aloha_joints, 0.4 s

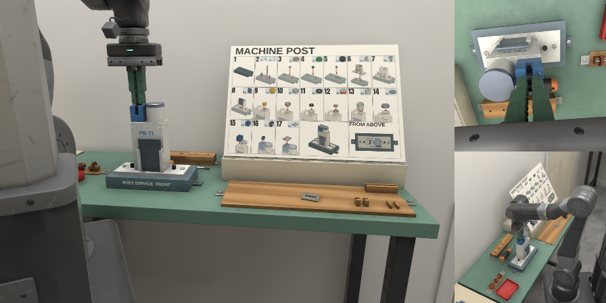R joints 31 4 105 0 71 1, 287 -215 207, 0 0 -100, 53 85 0, 5. Torso joints 384. Camera -490 -96 303, 88 -39 -28, -40 -91 -1
[0.544, 0.073, 1.835, -0.003, 1.232, 0.020, 0.04, 0.384]

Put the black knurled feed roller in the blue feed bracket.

[0.544, 0.079, 1.842, -0.002, 1.217, 0.020, 0.13, 0.384]
